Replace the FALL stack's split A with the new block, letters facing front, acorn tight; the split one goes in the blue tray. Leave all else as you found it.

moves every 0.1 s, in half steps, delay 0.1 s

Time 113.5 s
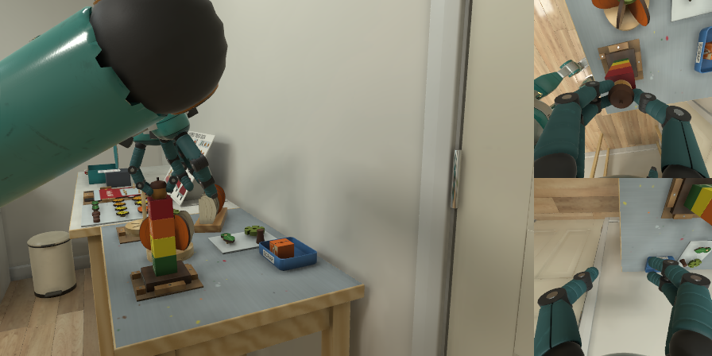C511 R474532399536591519455499589069t500456645i512543646m488543647e482492321 L446541442500600500600500505021t500519644i512480646m488481645e377487471

L500498497500620497500
L500498497500620497500e502516509
L499498499500618500500
L499498499500612500500
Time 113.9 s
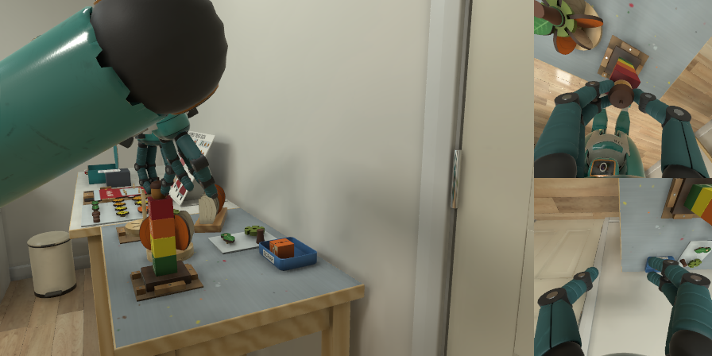C511 R474532400536591519455499589069t500456645i512543646m488543647e482492321 L446541441500600500559500419021t500519644i512480646m488481645e379493473

L499498499499586499500
L500498500499558499500
L500498500500542500500
L499498499500538500500
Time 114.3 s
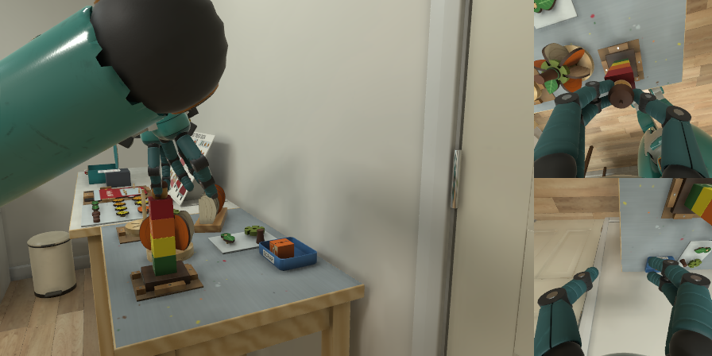C511 R474532400536591519455499589069t500456645i512543646m488543647e482492321 L446541441500600500509500400021t500519644i512480646m488481645e379495474

L499498499497538500500
L500498500497538500500
L500498500500540500500e500500500
L499498499500538500500
